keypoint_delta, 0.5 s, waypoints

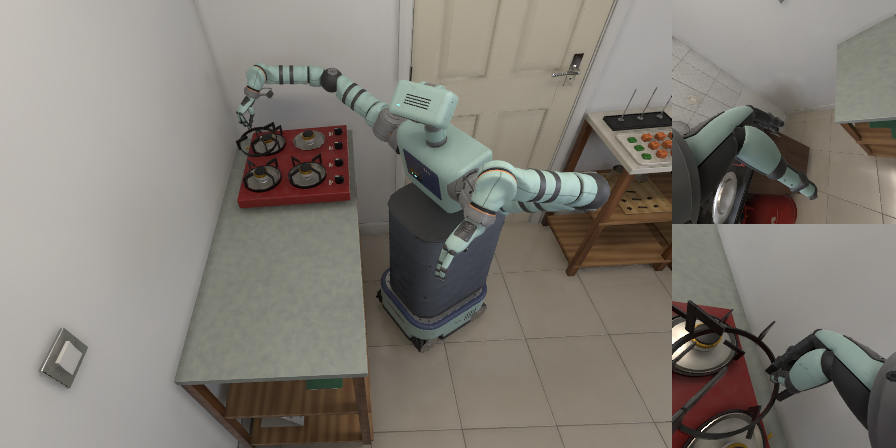R -443 871 1391, 0 100 -1, -82 -1 -57, 0, tips 13 33 104, 20 43 106, 6 43 105. L 197 733 539, 0 100 0, 71 0 71, 81, tips 13 10 103, 18 -89 104, 3 -90 105. Base. Camera 1118, -7 73 68, 100 9 0

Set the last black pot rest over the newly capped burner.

R555511529508500502521499480t507540470i492474484m497479486 L500500500 B500500500
